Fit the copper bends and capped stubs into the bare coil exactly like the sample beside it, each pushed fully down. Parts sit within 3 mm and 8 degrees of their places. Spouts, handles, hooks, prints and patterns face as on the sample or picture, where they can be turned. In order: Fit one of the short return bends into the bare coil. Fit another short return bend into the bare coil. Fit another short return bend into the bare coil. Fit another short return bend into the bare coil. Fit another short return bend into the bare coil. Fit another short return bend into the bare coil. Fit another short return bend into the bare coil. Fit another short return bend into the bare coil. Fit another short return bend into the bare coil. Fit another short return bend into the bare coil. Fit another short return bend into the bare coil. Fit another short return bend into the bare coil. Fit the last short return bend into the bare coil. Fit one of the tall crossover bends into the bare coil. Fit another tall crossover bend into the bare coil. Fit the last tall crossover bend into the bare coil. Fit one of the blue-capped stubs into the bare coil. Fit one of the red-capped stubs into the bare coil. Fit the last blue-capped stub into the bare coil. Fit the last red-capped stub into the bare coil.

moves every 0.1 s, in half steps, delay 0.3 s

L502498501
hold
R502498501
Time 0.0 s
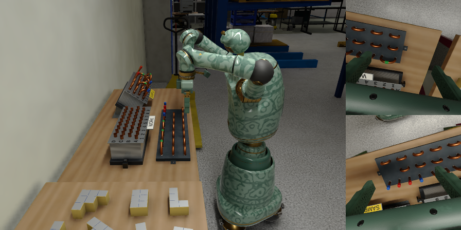C526 R521618615501600500496500400110e537571684 L514616512500600499496499400110e581572486

L500500500
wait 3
R502498501 L502496501
R502492501e504492499 L504488501e504492499
R502482501e508482500 L508478500499500502500e509484498
R504476501e511474499 L513470499499500504500e515478498
R504472501e511470497 L513464499501500504500e515472500
R502464501499500502500e513464497 L504462499e506464502
R502458499e516458496 L492466500501500498500e490458506
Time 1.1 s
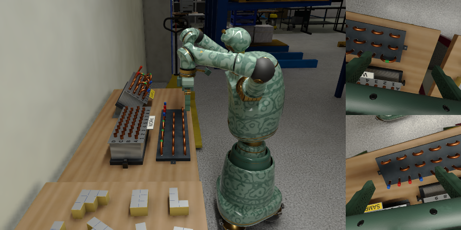C526 R521615615501600500496500400110e537568684 L515613512499600499496499400110e582570485

R502452501e518454494 L492462500499500496500e489448512
R500448500e519452492 L498452499e500438516
R502450501e516454494 L501450502e507440514
R504458501e514458495 L502458501e506448510
R502462501e514460495 L501462498e505454505
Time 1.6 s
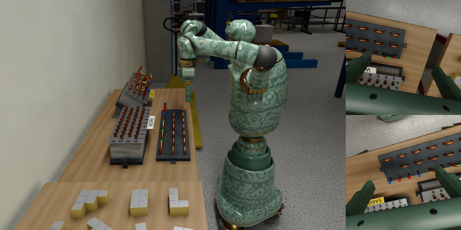C526 R521603615500600500496500400110e542558684 L514602511500600500496500400110e583559487

R500460500e512458495 L501460498e505454505
R500456500e514456493 L502454501e505452505
R502458501e512458495 L502456501e503454505
R502458501e512460495 L502460501e503456505
R500460500e512460495 L500462500e503458505
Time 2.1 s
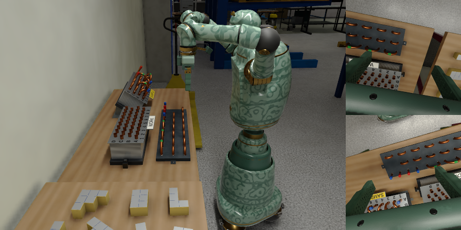C526 R521592615500600500496500400110e546546682 L514590512500600499495499400110e584544490

R500462500e510462494 L500462500e501460502
R500458500e510460494 L502458501e501458502
R502458501e510458494 L502458501e501458502
R502462501e509460496 L500460500e501458502
R500460500e509460496 L500458500e501458502
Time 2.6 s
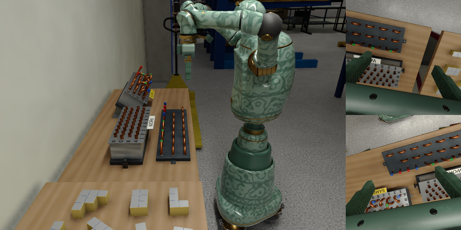C526 R521580615500600500496500400110e549534681 L514579512500600500495499400110e585532491

R500458500e510458494 L500458500e501458502
R502460501e509458496 L502460501e501460502
R500460500e507460496 L502460501e501460502
R499458502e507460496 L500458500e501460502
R499458502e507460496 L500458500e499460502
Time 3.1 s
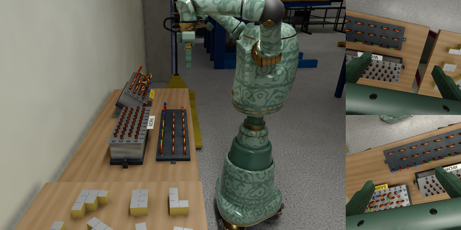C526 R521569614500600500496500400110e552523680 L514568512500600500495499400110e585520492

R500462500e505462495 L500462500e499462502
R500460500e505462495 L500460500e499460502
R500460500e505460497 L502460501e499460502
R502460501e505458497 L502460501e500460500
R502456501e505458495 L500456500e499458502
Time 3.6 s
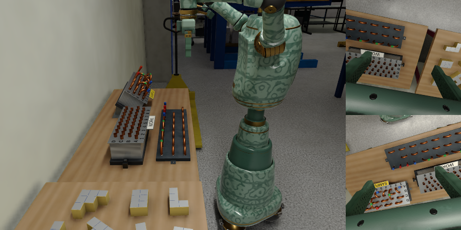C526 R521558615500600500496500400110e554512679 L514557512499600500495499400110e585509493

R500456500e505458495 L500456500e499458504
R499460502e505460495 L500460500e499460502
R499464502e503462497 L502464501e500464500
R500462500500500500500e503462497 L502462501e499462502
R502460501e503460497 L500460500e499460502
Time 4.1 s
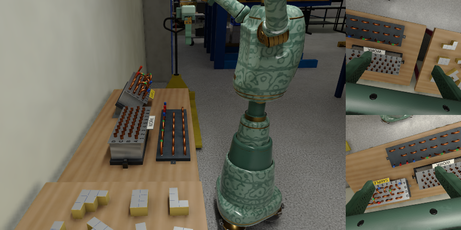C526 R521547615500600500496500400110e555500678 L514545512499600500495500400110e585498493

R502460501e503460497 L500460500500498500500e498462501
R500462500e503460497 L500460500e498462499
R500462500e503460497 L502462501e500460500
R500462500e501462498 L500462500e500460500
R502468501e498464499 L500468500e499464498
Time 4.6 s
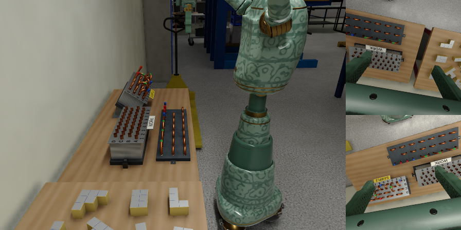C526 R521536615500600500496500400110e556489677 L514535512500600500496500400110e585487494

R502476501e500470500 L500474500e499470498
R499482502e500480500 L502482501e498480499
R499488502e500490500 L502490501e500490500
hold
hold
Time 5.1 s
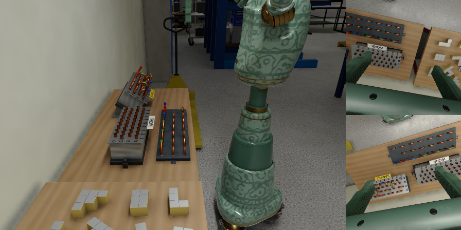C526 R521528615500600500495500400110e557479677 L514526512499600500496500400110e585477494

hold
B501501501
B503504504
B506507508
R499500496501500498500 B509511513
B511515516
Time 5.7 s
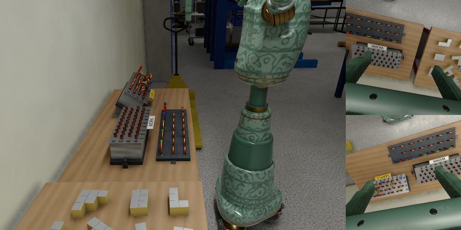C526 R520527615500600500496500400110e556478677 L514526512499600500496500400110e585476493

B514518519
B517521523
B519524527
B520526529
B522528531
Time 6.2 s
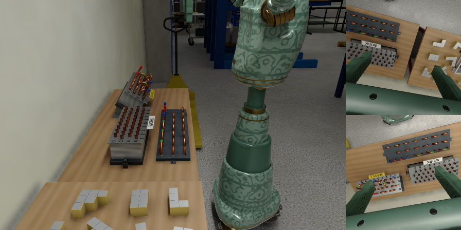C526 R515527603501600500501500400110e547478667 L513526500499600499501499400110e585476485

B524531534
B525533536
B526534538
B526535539
B527536539
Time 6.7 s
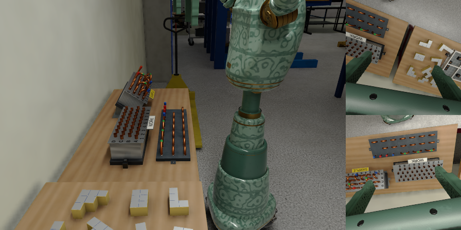C526 R504527576501600500512500401110e529478643 L515525473499600499513499401110e588476467

B528537539
B528537540
B527536540
B527535538
B526534537
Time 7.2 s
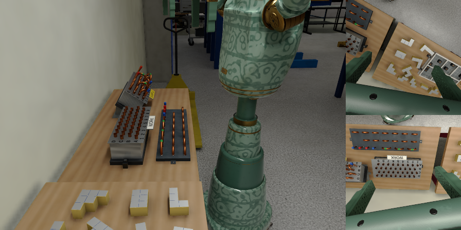C526 R495527539501600501527500404110e510478609 L521525439500600499527500404110e594476444

B525532536
B523530534
B522529531
L501498501 B520526528
B518524526
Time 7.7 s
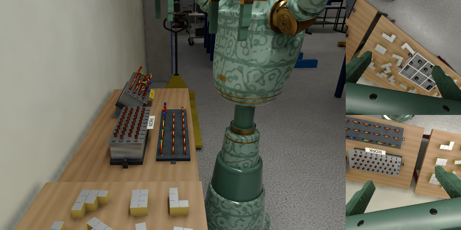C526 R492527502501600501541500409110e496478573 L532526407500600499541500409110e604476422

B516521524
B514518520
B512514516
B509511512
B506507508
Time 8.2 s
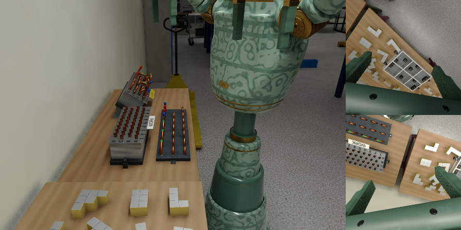C526 R493527474501600501550501414110e490478546 L543526384500600499551500414110e613476408

B503504504
hold
R501498504
hold
hold
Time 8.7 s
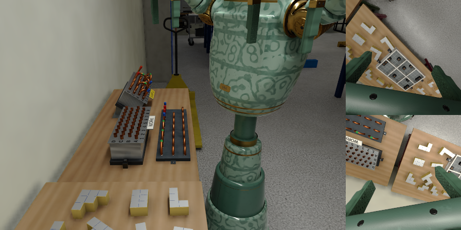C526 R494527464501600501554501416110e488478536 L548526376500600500554500416110e617476402

hold
hold
hold
hold
E492501
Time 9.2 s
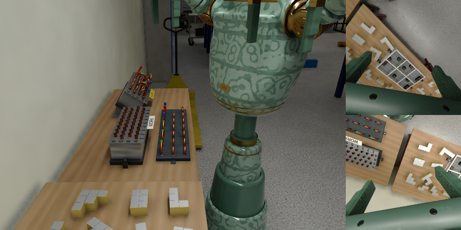C526 R494527464501600501554500416110e488478536 L548526376500600499554500416110e617476402

E469504
E436508
E404512
E382515
E376515
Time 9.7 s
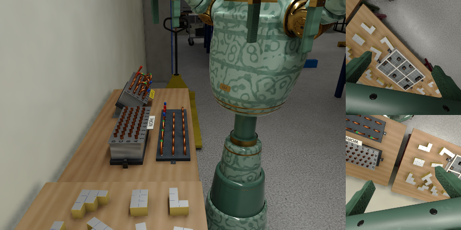C526 R494527464501600501554500416110e488478536 L548525376500600499554500416110e617476402

E386514
E412511
E447507
hold
hold
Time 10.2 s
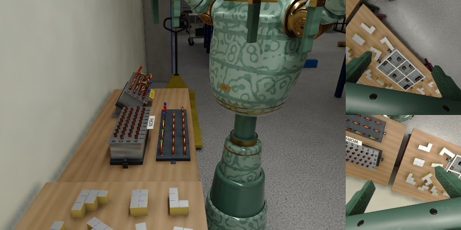C526 R494527464501600501554500416110e488478536 L548525376500600499554500416110e617476402

hold
hold
hold
hold
hold
R502502498
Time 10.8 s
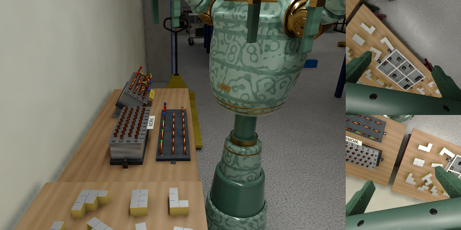C526 R494527464501600501554500416110e488478536 L548525376500600499554500416110e617476402

R506510494496500496500
R515518489495498490500
R521528481493498486500
R530536474489498481500e482530493
R538542470485498477500e480534493
R548544465484500471500e474548494
R558544462480504463500e470560494
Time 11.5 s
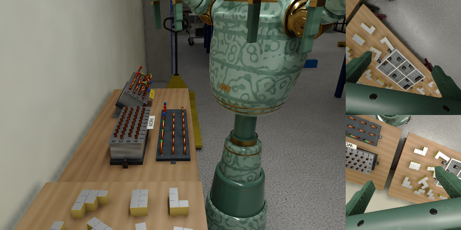C526 R497531461507600497554494416110e486482535 L548525376500600499554500416110e617476402

R569542458479506457500e470568496
R577534457479510451500e470578498
R583522455477516443500e470590502
R583508455478522435500e474596504
R577494457482528429500e480600507
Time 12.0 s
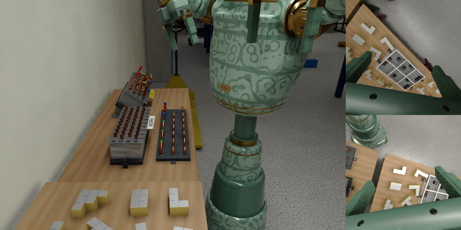C526 R512543451536591482546465419110e479496533 L548526376500600499554500416110e617476402

R567478458485534421500e483610515
R547464459489540415500e491616519
R522456461496544408500e498618526
R494454466500546404500
R466464470506550400500
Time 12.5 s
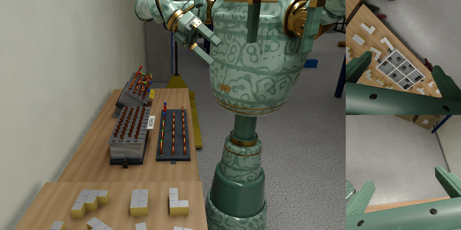C526 R533544439574550455495437422110e473522533 L548526376500600499554500416110e617476402

R435476476512552397500
R409498484516554395500
R390526497519554393500
R379556513522554395500
R378588527526554397500
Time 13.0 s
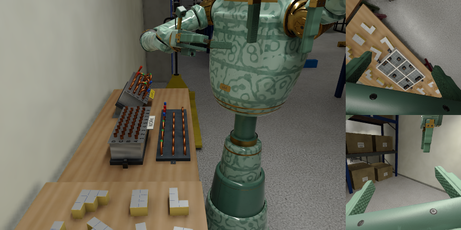C526 R529534430560487421421482442110e476553542 L548526376500600499554500416110e617476402

R385616543526554399500
R398640562528554402500
R415656581530552408500e576568567
R436668596531552414500e576554569
R459668608531552420500e580546565
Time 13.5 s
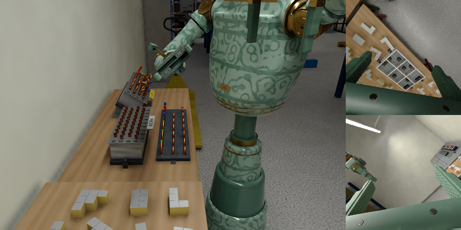C526 R497552434492481402431572492110e491580557 L548525376500600499554500416110e617476402

R483660617531550426500e580536561
R501652622530548434500e577528559
R515636621530544442500e573520555
R527620620529540448500e567512548
R535602614529536454500e561506544
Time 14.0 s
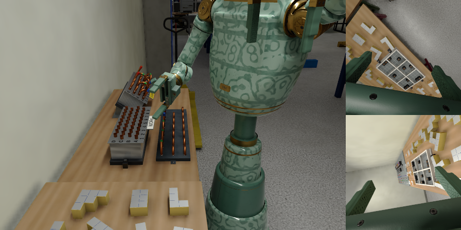C526 R483596461452533419509594533110e511594576 L548525376500600499554500416110e617476402

R538584607526534462500e556502539
R538568597524530469500e548500535
R535554582520524475500
R530542570517518479500
R525532556515514485500
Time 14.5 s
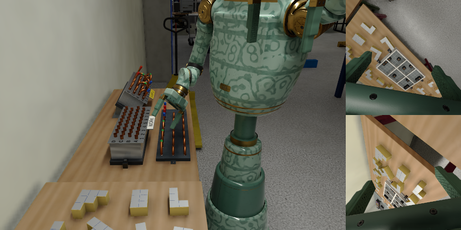C526 R490626492453573450562567541110e529596589 L548525376500600499554500416110e617476402

R520520537511510489500
R511510521506506494500
R504504508
hold
hold
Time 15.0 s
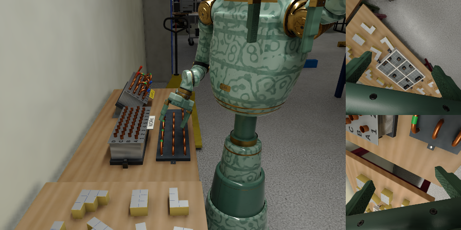C526 R498637509461587469578549538110e537596596 L548525376500600499554500416110e617476402

R502504508505510490479
R503512518507518480460e511510479
R505528522509522479477e511508481
R503546524509522479478e511506481
R503558524509522477500
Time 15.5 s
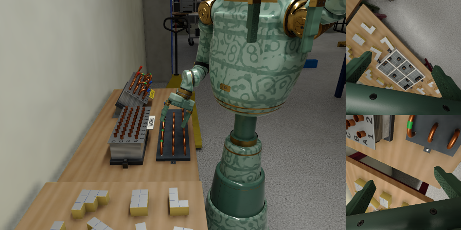C526 R498638511463589473581545536092e539596595 L548525376500600499554500416110e617476402

R505564524509522479479
R505566520509522479500
R503564516509522479500
R503562512509522479500
R505558510509520479500
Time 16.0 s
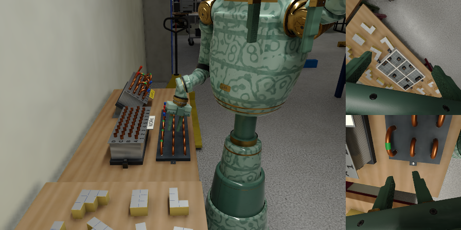C526 R499651517478597487595524521027e542598590 L548525376500600499554500416110e617476402

R505548508507518480500
R504536504507514484500
R502520502504508492500
hold
hold
